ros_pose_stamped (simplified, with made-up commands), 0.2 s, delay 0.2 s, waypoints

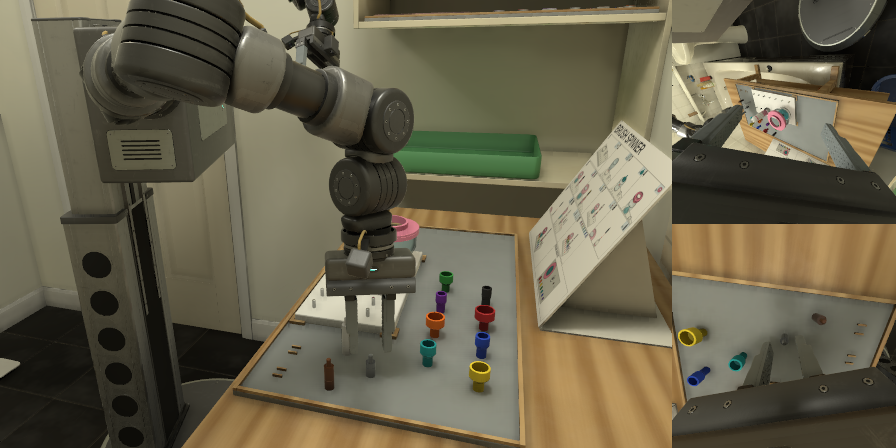R 441 -492 61, 1 -14 -99, -100 -7 0, 33. L 340 136 331, -6 -59 -80, 51 67 -53, 110. Base. Camera 420 -1072 440, -3 94 -35, 100 3 -2
right_pose: {position: {x: 0.4410, y: -0.4917, z: 0.0607}, orientation: {x: 0.731, y: -0.679, z: 0.051, w: 0.047}}
right_gripper: {position: 0.0326}
left_pose: {position: {x: 0.3397, y: 0.1356, z: 0.3311}, orientation: {x: 0.262, y: 0.912, z: -0.309, w: 0.058}}
left_gripper: {position: 0.1100}
base: {forward: 0.0000, left: 0.0000, turn_left: 0.000}

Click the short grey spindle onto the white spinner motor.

right_pose: {position: {x: 0.4412, y: -0.4912, z: 0.0375}, orientation: {x: 0.728, y: -0.682, z: 0.053, w: 0.046}}
left_pose: {position: {x: 0.3392, y: 0.1365, z: 0.3315}, orientation: {x: 0.262, y: 0.912, z: -0.310, w: 0.058}}
